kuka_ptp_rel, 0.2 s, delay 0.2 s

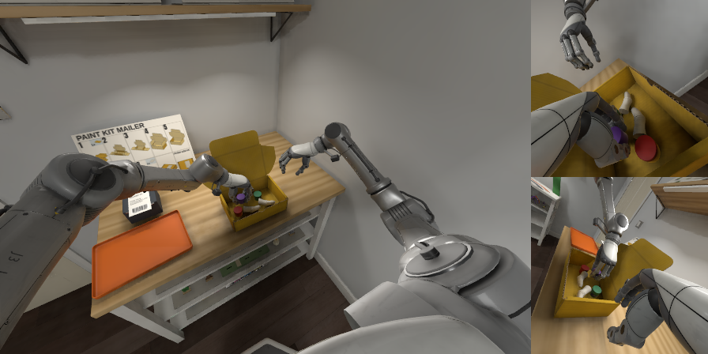R joints 21 48 2 95 87 -79 -45, 632 -398 932, 13 21 -97, 50 83 24, 44, tips 14 21 134, 25 81 136, 7 81 135, -11 81 131. L joints 90 8 -127 53 1 29 97, 646 -175 844, -1 1 -100, -5 100 1, 23, tips 15 -30 134, 25 -65 135, 6 -73 136, -11 -65 131. Torso joints 753. Base. Camera 132 -39 1458, 66 -32 -68, -43 -90 0

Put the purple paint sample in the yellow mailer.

L: PTP_REL {A1 -0.18, A2 -0.24, A3 -0.08, A4 -0.50, A5 0.11, A6 0.21, A7 -0.08}
L: GRIP(8.5)
L: SET_thumb({thumb_x -1.0, thumb_y 7.0, thumb_z 2.2})
L: SET_index({index_x 0.5, index_y -3.8, index_z 2.1})
L: SET_ring({ring_x -0.1, ring_y -0.9, ring_z -0.4})
